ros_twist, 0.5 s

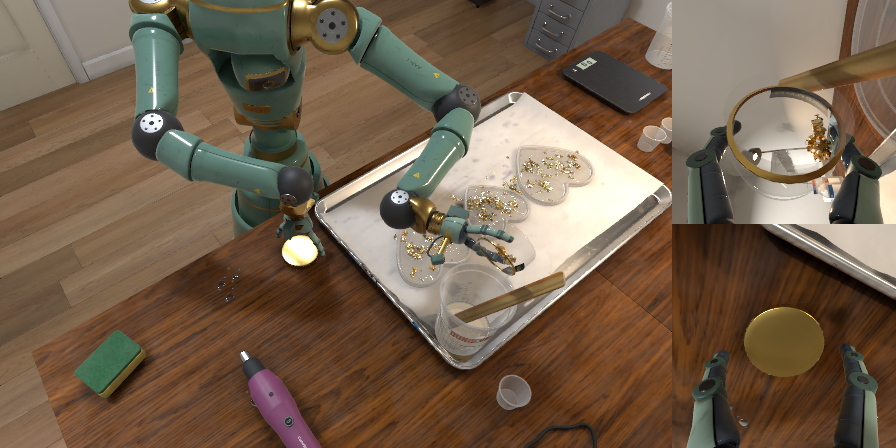R 351 143 34, 0 0 -100, 31 95 0, 83, tips 0 -50 96, 0 49 97. L 434 482 214, 38 92 9, -19 17 -97, 71, tips 0 43 97, 0 -39 97. Camera 865 295 818, -59 -9 -80, -15 99 -1

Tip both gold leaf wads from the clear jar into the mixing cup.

right_twist: {linear: {x: 0.001, y: 0.000, z: -0.032}, angular: {x: 0.00, y: 0.00, z: 0.00}}
right_gripper: {position: 0.083}
right_thumb: {thumb_x: 0.000, thumb_y: 0.000, thumb_z: 0.000}
right_index: {index_x: 0.000, index_y: 0.000, index_z: 0.000}
left_twist: {linear: {x: 0.021, y: -0.019, z: 0.000}, angular: {x: 0.28, y: 0.64, z: 0.05}}
left_gripper: {position: 0.056}
left_thumb: {thumb_x: 0.000, thumb_y: 0.000, thumb_z: 0.000}
left_index: {index_x: 0.000, index_y: 0.000, index_z: 0.000}
